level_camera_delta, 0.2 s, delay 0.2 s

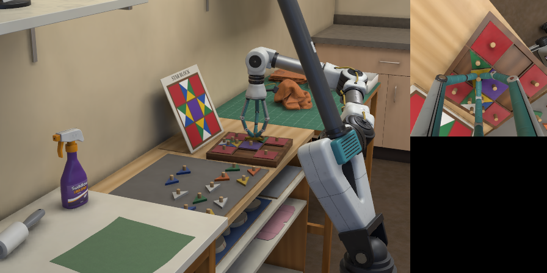R 191 776 2339, 0 100 0, -19 0 -98, 7, tips 0 -10 198, 8 5 198, -9 5 198. Base. Camera 1590, 0 32 95, 100 0 0

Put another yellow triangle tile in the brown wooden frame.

R500502500500500500493t500510497i486490493m512493495 B500500500
